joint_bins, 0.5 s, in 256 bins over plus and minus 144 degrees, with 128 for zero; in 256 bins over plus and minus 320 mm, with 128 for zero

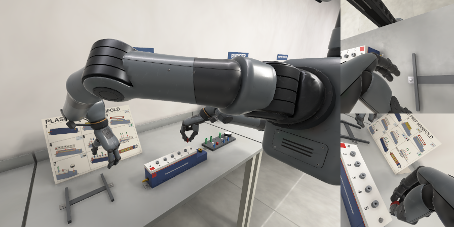R joints 37 20 -60 115 16 -74 38, 477 128 144, 11 7 -99, 73 67 13, 3, tips 17 38 123, 25 58 124, 6 56 124, -13 42 57. L joints 80 86 -110 65 -52 73 22, 527 515 133, 37 24 -90, 67 60 44, 72, tips 17 -2 124, 28 -91 125, 6 -91 125, -13 -41 67. Torso joints 727. Base. Camera -87 522 491, 84 -44 -30, -47 -88 -2

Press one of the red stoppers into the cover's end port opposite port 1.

131 123 127 123 131 124 128 0 128 128 128 128 128 128 128 128 128 128 128 128 128 128 128 128 128 128 128 192 128 128 128 128 128 128 128 128 128 128 128 128 128 128 128 128
